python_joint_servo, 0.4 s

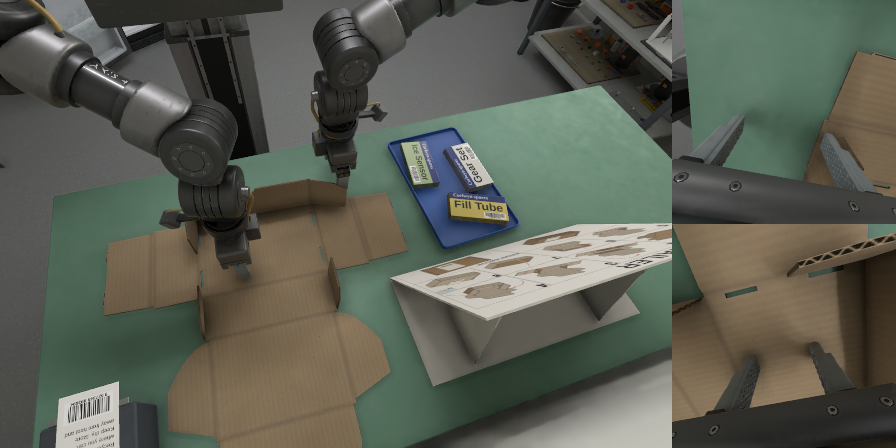R joints 93 -9 -121 64 -63 16 76, 565 2 15, 0 0 -100, -100 0 0, 59. L joints 97 30 -118 121 -66 -6 87, 427 216 30, 0 0 -100, 100 -1 0, 90. Torso joints 747. Base. Camera 872 77 629, -47 16 -87, 25 97 4
right.servo_j([1.631, -0.150, -2.107, 1.125, -1.098, 0.282, 1.330])
right.gripper.move(0.059)
left.servo_j([1.702, 0.527, -2.062, 2.107, -1.146, -0.108, 1.517])
left.gripper.move(0.090)
torso.move(0.747)
base.move(0.000, 0.000, 0.000)

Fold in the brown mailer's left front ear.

right.servo_j([1.599, -0.162, -2.126, 1.091, -1.082, 0.282, 1.316])
right.gripper.move(0.060)
left.servo_j([1.685, 0.413, -2.028, 1.890, -1.147, -0.021, 1.438])
